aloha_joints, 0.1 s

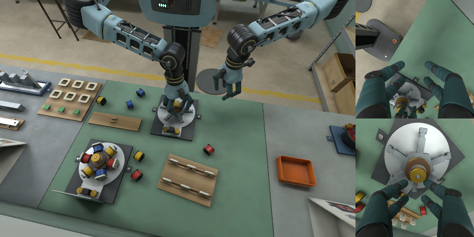R joints 93 6 -107 89 84 -65 -41, 449 79 81, 17 13 -98, -61 80 0, 29, tips 19 -20 131, 19 25 132, -19 21 131, -19 -21 131. L joints 108 72 -117 133 87 -79 -85, 353 245 116, 0 0 -100, 82 58 0, 38, tips 19 27 131, 19 -27 131, -19 -27 131, -19 27 131. Torso joints 686. Base. Camera 839 146 647, -52 -9 -85, -19 98 0
[1.891, 1.254, -2.047, 2.324, 1.521, -1.379, -1.475, 0.34, 0.019, 0.027, 0.131, 0.019, -0.027, 0.131, -0.019, -0.027, 0.131, -0.019, 0.027, 0.131, 1.623, 0.101, -1.862, 1.557, 1.461, -1.139, -0.721, 0.26, 0.019, -0.020, 0.131, 0.019, 0.025, 0.132, -0.019, 0.021, 0.131, -0.019, -0.021, 0.131, 0.686, 0.000, 0.000, 0.000]

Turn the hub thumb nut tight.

[1.894, 1.253, -2.045, 2.331, 1.521, -1.381, -1.467, 0.34, 0.019, 0.027, 0.132, 0.019, -0.027, 0.131, -0.019, -0.027, 0.131, -0.019, 0.027, 0.131, 1.638, 0.107, -1.869, 1.660, 1.422, -1.141, -0.615, 0.22, 0.019, -0.021, 0.131, 0.019, 0.021, 0.131, -0.019, 0.021, 0.131, -0.019, -0.021, 0.131, 0.686, 0.000, 0.000, 0.000]
